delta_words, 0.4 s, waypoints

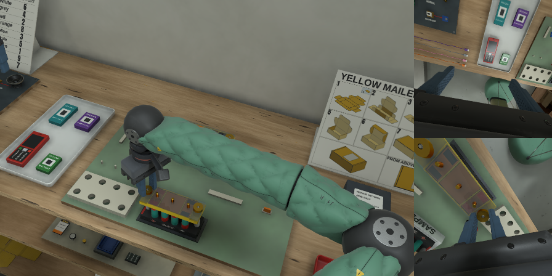R -93 774 623, 0 100 0, -71 0 -71, 24. L -515 577 841, 0 100 0, 94 0 -33, 110. Camera 1689, 5 69 72, 100 -7 0

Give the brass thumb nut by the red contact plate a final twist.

R up 1 cw 16 open 15 L right 0
